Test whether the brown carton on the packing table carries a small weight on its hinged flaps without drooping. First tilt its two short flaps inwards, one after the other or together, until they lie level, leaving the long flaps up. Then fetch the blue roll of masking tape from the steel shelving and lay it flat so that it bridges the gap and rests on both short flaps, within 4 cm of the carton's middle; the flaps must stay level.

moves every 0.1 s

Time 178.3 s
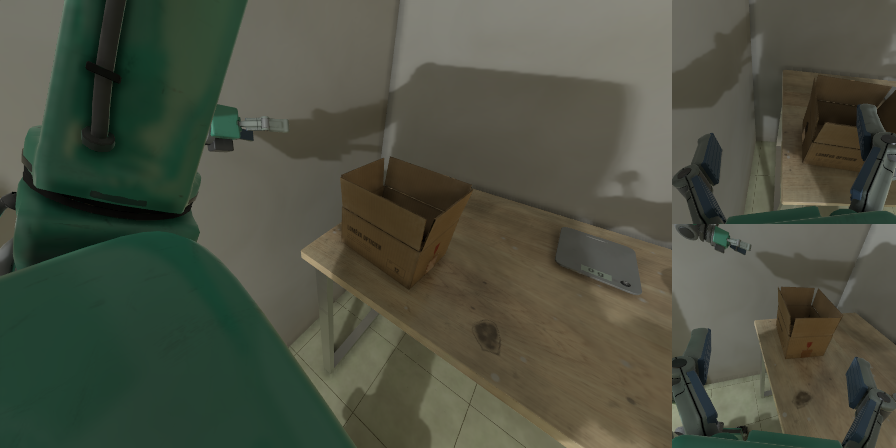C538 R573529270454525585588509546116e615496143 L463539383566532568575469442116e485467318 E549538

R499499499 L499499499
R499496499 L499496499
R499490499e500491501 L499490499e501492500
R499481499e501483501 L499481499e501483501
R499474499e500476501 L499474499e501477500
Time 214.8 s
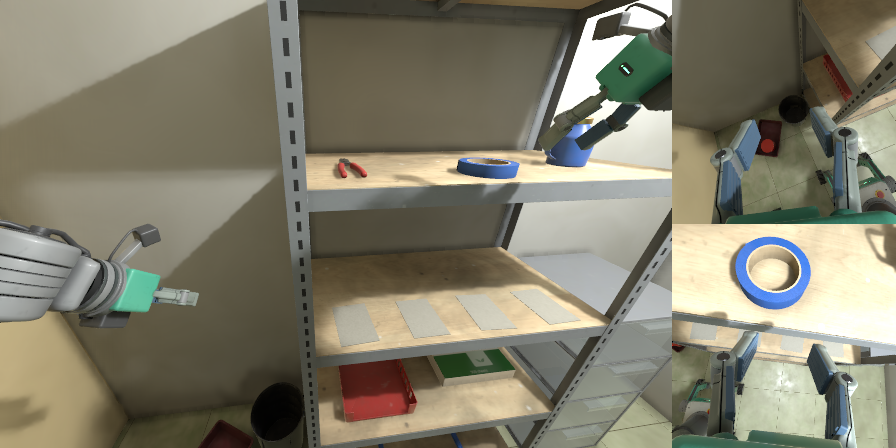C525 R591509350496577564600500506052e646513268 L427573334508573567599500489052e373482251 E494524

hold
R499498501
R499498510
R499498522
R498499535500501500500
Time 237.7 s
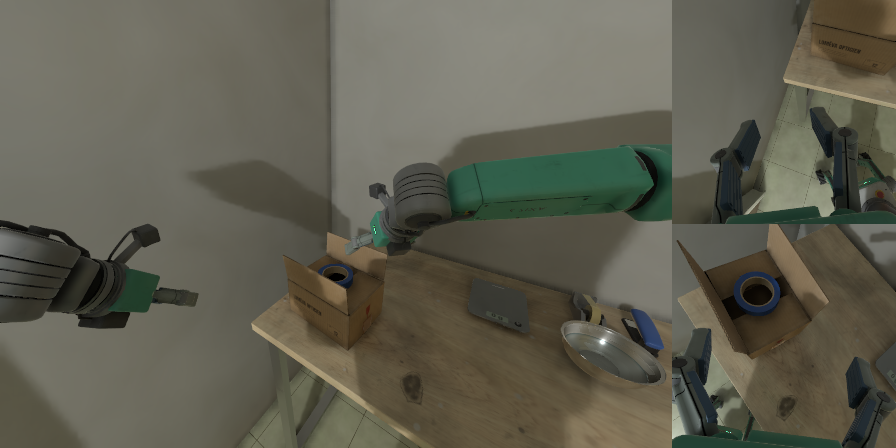C525 R522567366488575565598500518116e609516307 L427574334508573567599500489052e373482251 E494524

hold
hold
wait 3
R499499499
hold
hold
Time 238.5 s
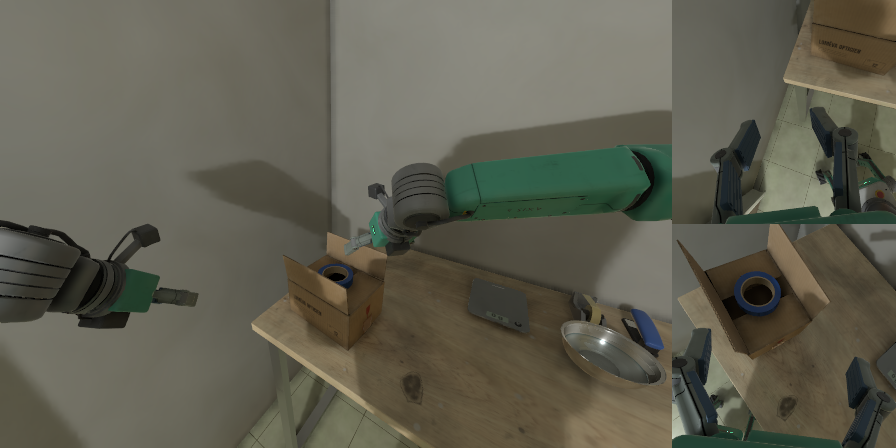C525 R522567366489575565598500517116e609516307 L427574334508573567599500489052e373482251 E494524

hold
hold
hold
hold
hold
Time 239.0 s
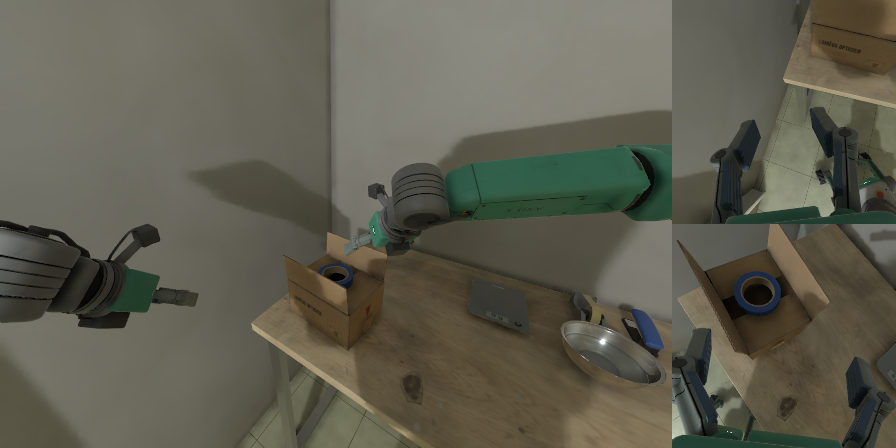C525 R522567366489575565598500517116e609516307 L427574334508573567599500489052e373482251 E494524

hold
hold
hold
hold
hold
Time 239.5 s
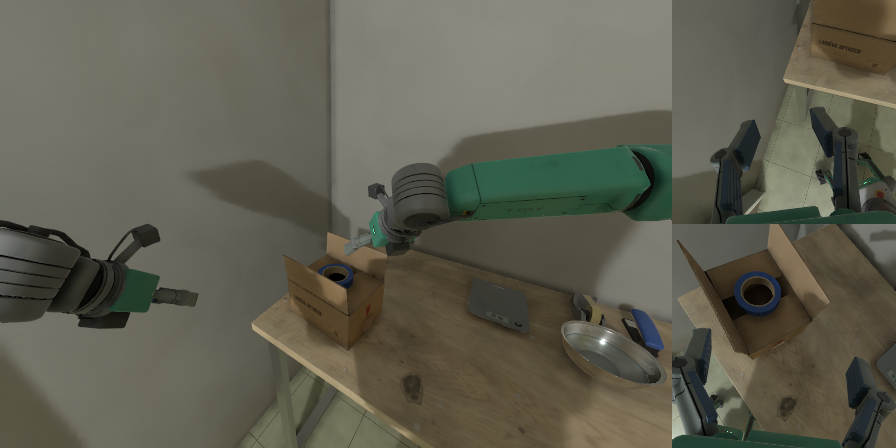C525 R522567366489575565598500517116e609516307 L427574334508573567599500489052e373482251 E494524

done
